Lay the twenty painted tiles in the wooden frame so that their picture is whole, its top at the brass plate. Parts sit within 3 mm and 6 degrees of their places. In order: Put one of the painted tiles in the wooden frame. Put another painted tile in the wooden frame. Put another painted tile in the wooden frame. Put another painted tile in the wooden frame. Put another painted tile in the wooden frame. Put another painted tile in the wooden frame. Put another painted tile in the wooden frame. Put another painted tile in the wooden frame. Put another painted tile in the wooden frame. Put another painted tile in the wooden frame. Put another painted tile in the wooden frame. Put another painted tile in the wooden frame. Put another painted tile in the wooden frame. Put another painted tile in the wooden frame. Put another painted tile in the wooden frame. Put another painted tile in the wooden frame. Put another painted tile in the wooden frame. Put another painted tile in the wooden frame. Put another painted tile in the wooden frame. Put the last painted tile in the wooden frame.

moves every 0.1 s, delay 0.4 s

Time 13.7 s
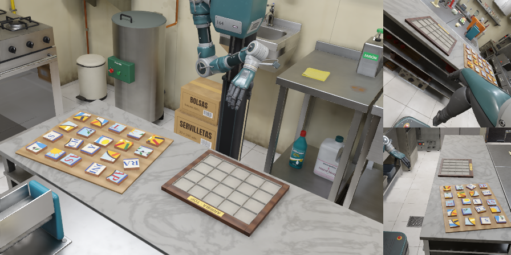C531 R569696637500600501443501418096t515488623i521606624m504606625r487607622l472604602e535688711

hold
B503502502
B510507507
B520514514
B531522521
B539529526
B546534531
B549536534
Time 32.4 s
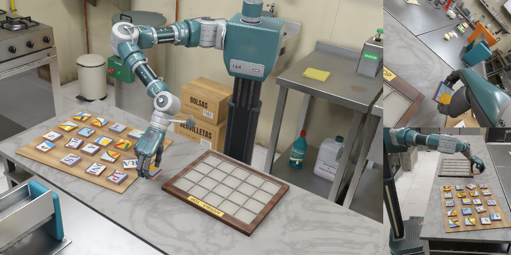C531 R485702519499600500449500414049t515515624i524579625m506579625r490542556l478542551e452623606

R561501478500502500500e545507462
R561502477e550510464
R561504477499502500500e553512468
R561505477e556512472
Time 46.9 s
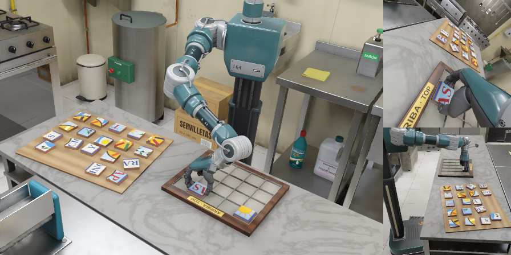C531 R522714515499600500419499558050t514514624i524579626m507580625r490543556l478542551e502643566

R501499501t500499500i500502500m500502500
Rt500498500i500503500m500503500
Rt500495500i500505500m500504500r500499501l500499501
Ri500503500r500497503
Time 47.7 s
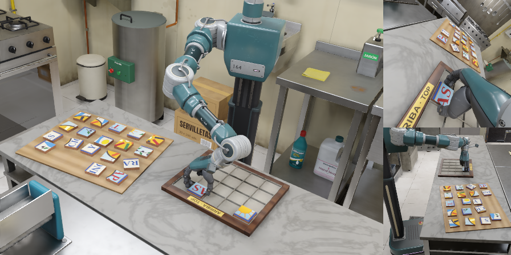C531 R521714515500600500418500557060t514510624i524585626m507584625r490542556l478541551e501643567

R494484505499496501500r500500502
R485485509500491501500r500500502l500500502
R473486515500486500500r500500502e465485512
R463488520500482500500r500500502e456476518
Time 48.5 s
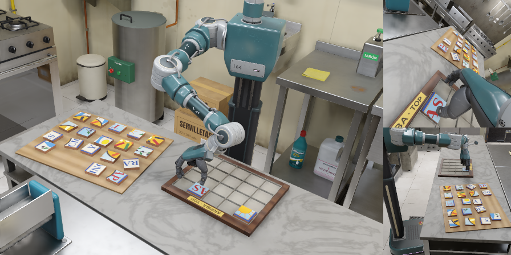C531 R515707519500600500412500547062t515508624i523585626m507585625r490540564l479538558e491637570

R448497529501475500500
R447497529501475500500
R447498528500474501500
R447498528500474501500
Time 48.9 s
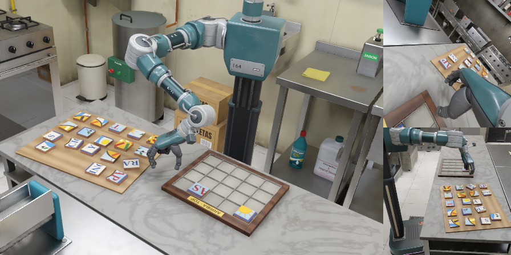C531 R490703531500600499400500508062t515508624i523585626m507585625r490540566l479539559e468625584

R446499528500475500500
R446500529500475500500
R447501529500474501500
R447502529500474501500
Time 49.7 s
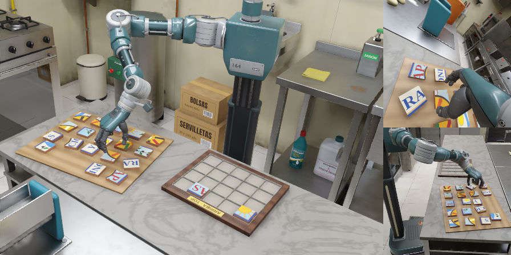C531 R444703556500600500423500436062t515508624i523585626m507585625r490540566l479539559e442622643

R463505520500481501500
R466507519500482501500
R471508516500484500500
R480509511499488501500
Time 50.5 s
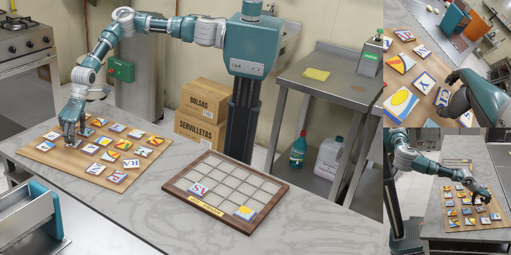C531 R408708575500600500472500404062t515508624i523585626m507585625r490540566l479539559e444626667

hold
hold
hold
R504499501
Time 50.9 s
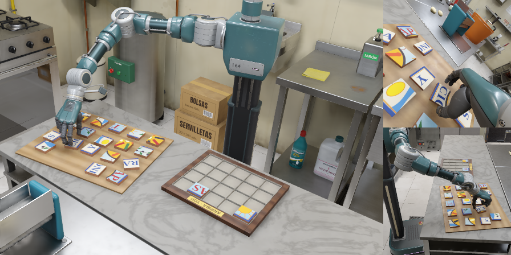C531 R406710576500600499476499403062t515508624i523585626m507585625r490540566l479539559e444626665

hold
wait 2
R501504499501500500500
R500510498
R500511499
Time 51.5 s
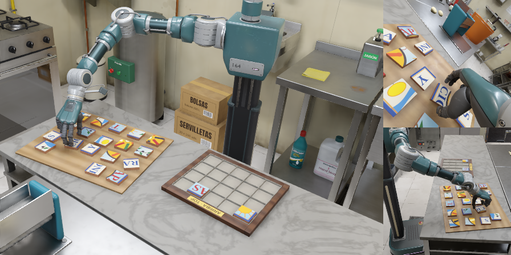C531 R406710576500600499476499403062t515508624i523585626m507585625r490540566l479539559e444626666

R501508501
hold
R502500501500500500500
hold
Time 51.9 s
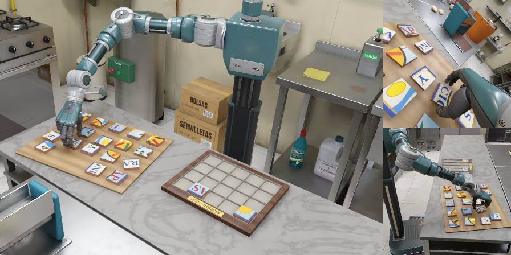C531 R406711575500600500476500403062t515508624i523585626m507585625r490540566l479539559e444626663

hold
hold
hold
Rt500506500i500495500m500494500
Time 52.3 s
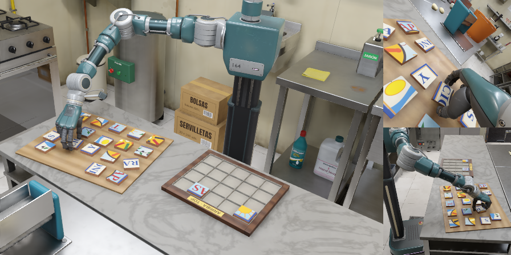C531 R405715575500600500476500403062t515508624i523585626m507585625r490540566l479539559e443627662

R503500501t500511500i500489500m500489500
Rt500504500i500499500m500498500
Rt500499500i501500500m499500500
R502499501t500505499i500497499m500498499r500500499
Rt501511499i500493499m500494499r500500497l500500497
Rt501515498i499492499m500492498
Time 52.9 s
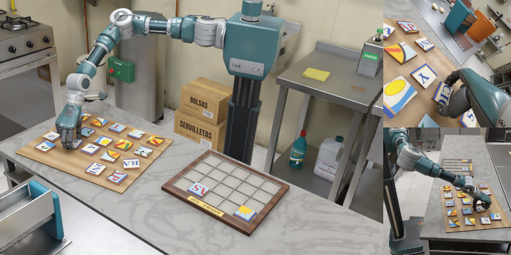C531 R405715575500600500476500403056t515511624i523582626m507582625r490540566l479539559e443627662

Rm500493499r500500497l501500497
R502498500t501515498i499492499m500492499r500500497l501501498
Rl501501498
R502497500r500500497l500500498
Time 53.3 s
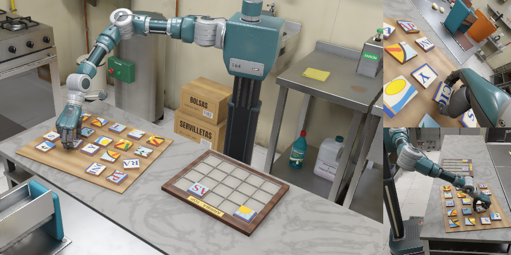C531 R405715575500600500476500403050t515514624i524579625m507579625r490540564l479539558e443627662

Rl500500498
Rr499500497l500500498
hold
Rr500501498l500501498
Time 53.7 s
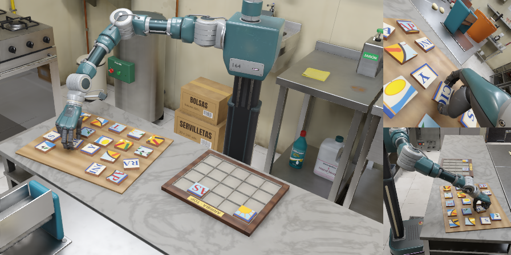C531 R405715575500600500476500403049t515514624i524579625m507578625r491540561l479540555e443627662

hold
R502494501
R502488501t500515498r499501499l500501499
R507483499499498500500
R516482498500496500500
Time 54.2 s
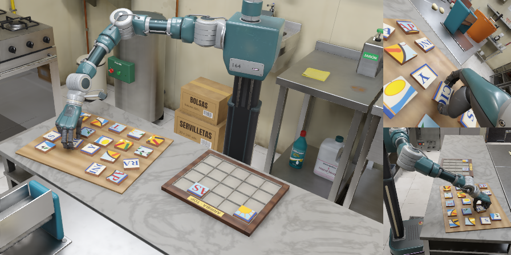C531 R405715575500600500476500403049t515514624i524579625m507578625r490540558l479541552e443627662

R528482495500494500500r500502499
R541485493500491500500
R552488490500488500500
R561490488500487500500
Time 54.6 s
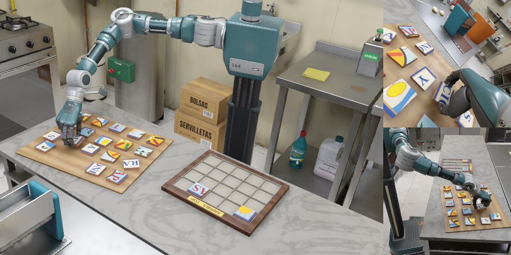C531 R406711575500600500477500403049t515514624i524579625m507578625r490542556l478542551e444626664

R566492488500486500500
R568493488500486500500
R568494488500486499500
R567496487500485499500
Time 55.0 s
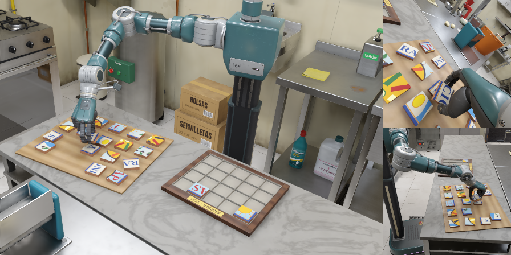C531 R422705572500600500490500400049t515514624i524579625m507578625r490543556l478542551e445626668

R567497487500485500500
R568497487500486500500
R568498488500486499500
R567499488500486499500
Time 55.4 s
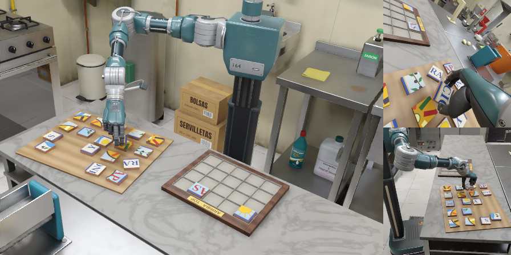C531 R453702565500600500514500401049t515514624i524579625m507578625r490543556l478542551e444626666

R567500488500486500500
R567500488500486500500
R567501487500485500500
R567501488500485500500
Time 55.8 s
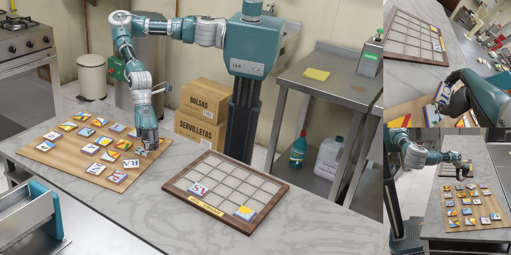C531 R482701559500600500535500406049t515514624i524579625m507578625r490543556l478542551e442626654

R567502488499486500500t502515498m499492498e517483433
R567503488499486499500e524481431
R566503487500486500500
R567506489500486500500
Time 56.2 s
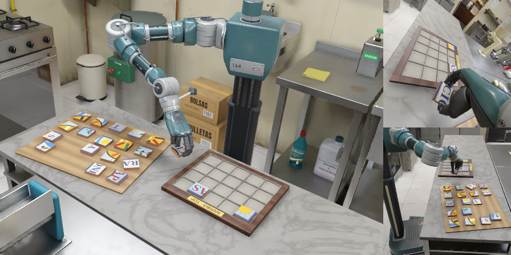C531 R510702553499600501554501416049t515514624i524579625m507578625r490543556l478542551e443629633

R561507489499487500500
R551508491500489499500e531507461
R537508494500492499500e524505473
R523509497500495500500e517505483
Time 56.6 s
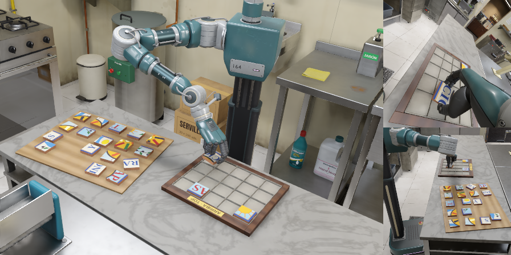C531 R538703547499600500570501429049t516514624i523579625m506578625r490543556l478542551e452626605

R512508499499497500500
hold
R502501500
Rt500515498i500493499
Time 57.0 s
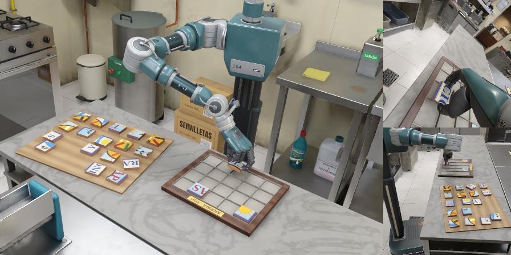C531 R557706543500600500580500440049t516514624i523579625m506578625r490543556l478542551e466629587

hold
hold
hold
R500500501
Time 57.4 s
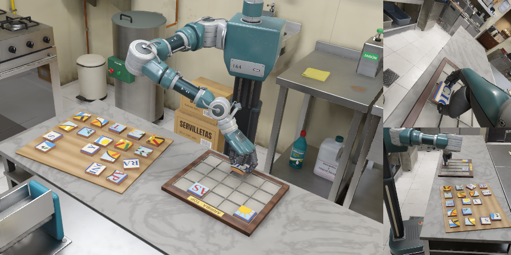C531 R559709542500600500581500442049t516514624i523579625m506578625r490543556l478542551e468631585

R500501501
hold
hold
hold
R503505501500499500500t499513499i500494500m500494499
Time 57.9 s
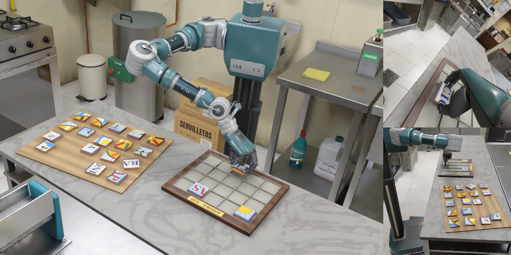C531 R559709542500600499581500442049t515514624i524578625m506578625r490543556l478542551e468631585

R504510501501498500500t499511499i500495500
R503511501t500510499m500495499
R502508501t501509499i500496500
R501504501
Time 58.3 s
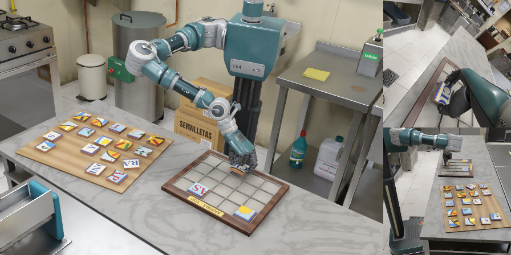C531 R559709542500600499581500442049t515514624i524578625m506578625r490543556l478542551e468631585

R501501501m500495499
Rt500508499
Rm500496499r500500501l500500501
Rt500506500i500497500m500497500
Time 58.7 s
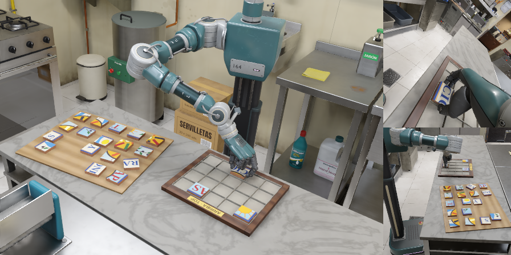C531 R560713543500600501582500443050t514514624i524579626m506578625r490543556l478542551e469633584

R501500500t500502500i500499500m500499500r500499500l501500500
R501500500499500501500t500499500i500501500m500501500r500500499l500500499
R501500500t500499500i500502500m500501500
Rt500498500i500502500m500502500
Rt500498500i500503500m500502500
Rt500496500i500506500m500505500r500499502l501500501
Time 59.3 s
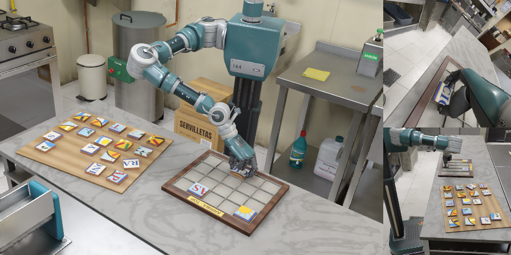C531 R560714542500600500582500443051t514513624i524579626m506579626r490543556l478542551e469634584

Ri500504500r500499504l501497503
Ri499502500l501498504
R501499501r500498506l501498506
R501494501t501500500r500500504
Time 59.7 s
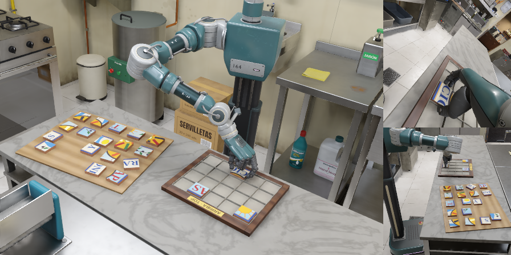C531 R560714542499600500582500443056t514510624i524582626m506581626r490543556l478542550e469634584

R500488501500501499500r500501503l500500504
R492485504500500499500r500500502l500500502
R482485508l500500502
R469487512500499500500
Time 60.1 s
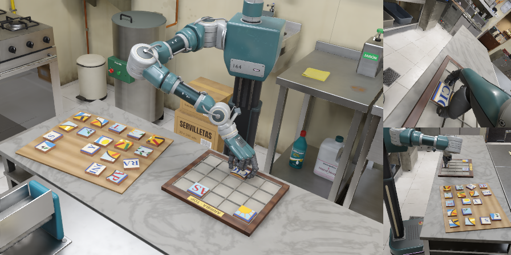C531 R560714542499600500582500443062t514508624i524585626m507585626r490541560l479540555e469634584

R458489516500498501500r500499501
R448491520
R441493523501498500500r500499501
R439495523501498500500r500500501e470481557
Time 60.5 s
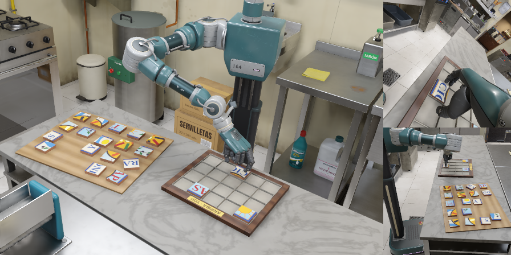C531 R554707544501600500582499443062t515508624i524585626m507585626r490541564l478539559e465630587

R439496523501498500500
R439497523501497501500
R439498523
R439499523500498501500
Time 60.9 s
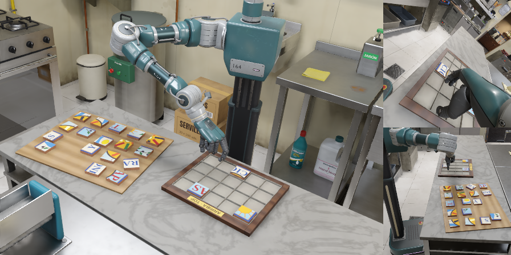C531 R530704553501600500584499445062t515508624i524585626m507585626r490540565l478539560e452622606

R438499523500497500500
R438499523
R439500523501497501500
R439501522
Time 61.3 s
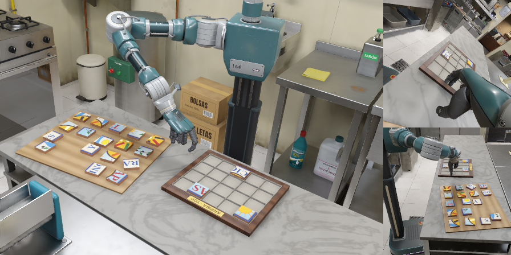C531 R507702562500600500585499447062t515508624i524585626m507585626r490540566l478539560e443622633

R438502522501498501500
R438502522500497501500
R438502523
R439503523500498500500
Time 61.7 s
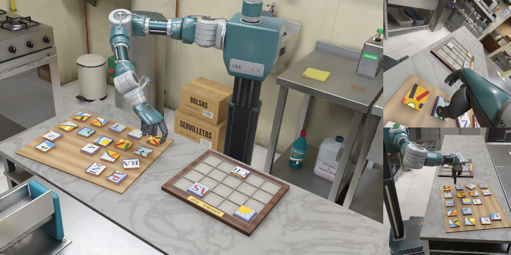C531 R477702573501600500587499451062t515508624i524585626m507585626r490540566l479539560e442625656

R439504523501498500500
R439506522501497501500e497498488
R441507521
R449508518500498501500
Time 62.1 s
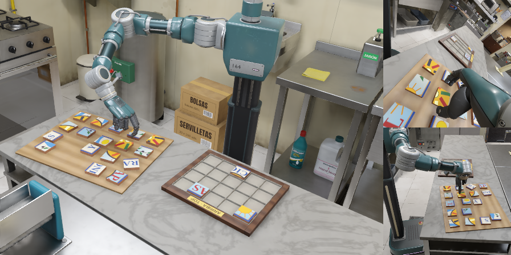C531 R453703582500600499588499453062t515508624i524585626m507585626r490540566l479539560e444627665

R460509515
R474509510
R486509506501499501500
R495505503
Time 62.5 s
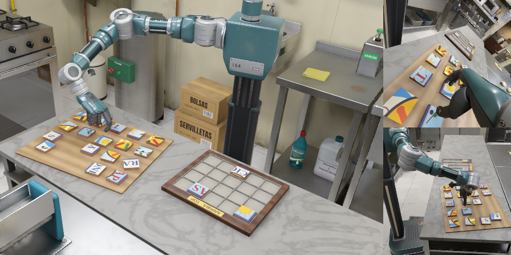C531 R423706593501600499590499456062t515508624i524585626m507585626r490540566l479539560e443626662

R500501501
hold
hold
hold
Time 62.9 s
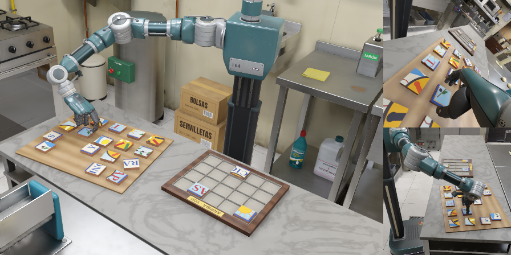C531 R412710597501600500590499457062t515508624i524585626m507585626r490540566l479539560e442629655

R502504500
R502509499
R502510499
R501507499
R501503500
R502500501
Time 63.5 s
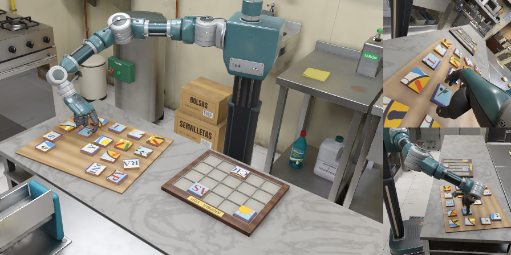C531 R412711597500600500590500457062t515508624i524585626m507585626r490540566l479539560e442629654

hold
R502499501
hold
hold
